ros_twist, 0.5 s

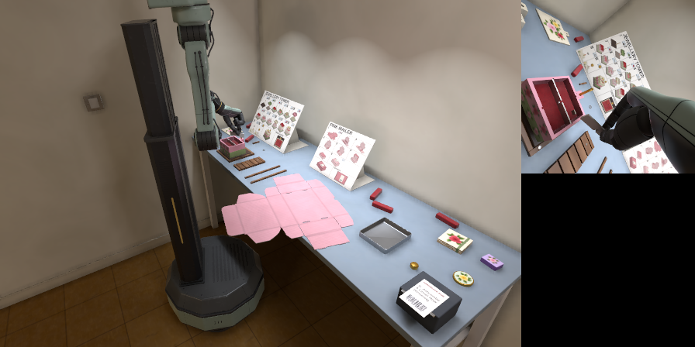R 231 239 176, 30 -26 -92, 73 68 5, 0, tips 20 48 149, 22 66 151, 8 53 81, -14 50 72. Base. Camera 142 -1343 824, 11 86 -50, 99 -15 -5

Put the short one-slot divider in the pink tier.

twist: {linear: {x: 0.078, y: 0.100, z: 0.120}, angular: {x: 0.06, y: -0.03, z: 0.75}}
gripper: {position: 0.000}
thumb: {thumb_x: 0.000, thumb_y: 0.000, thumb_z: 0.000}
index: {index_x: 0.000, index_y: -0.003, index_z: -0.001}
middle: {middle_x: 0.000, middle_y: 0.000, middle_z: -0.002}
ring: {ring_x: 0.000, ring_y: 0.000, ring_z: -0.002}
cmd_vel: {linear: {x: 0.000, y: 0.000}, angular: {z: 0.000}}
